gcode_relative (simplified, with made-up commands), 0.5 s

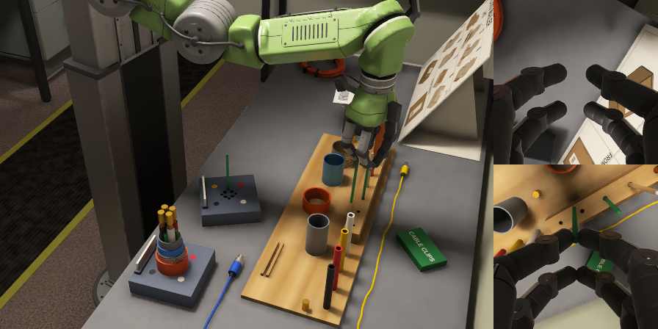R 548 -63 982, 1 0 -100, 28 96 0, 2, tips 18 -9 147, 18 9 147, -18 7 146, -18 -7 146. L 354 575 957, 0 -1 -100, 82 58 0, 15, tips 18 16 147, 18 -15 147, -18 -15 147, -18 15 147. Base. Camera 841 -904 1626, -44 66 -61, 83 55 0

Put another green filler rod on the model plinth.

T1 G91 G1 X-92.9 Y-43.1 Z2.8 A0.2 B-0.2 C8.8 S0.0
T2 G91 G1 X-0.3 Y-0.1 Z0.2 A0.0 B0.0 C0.0 S15.2
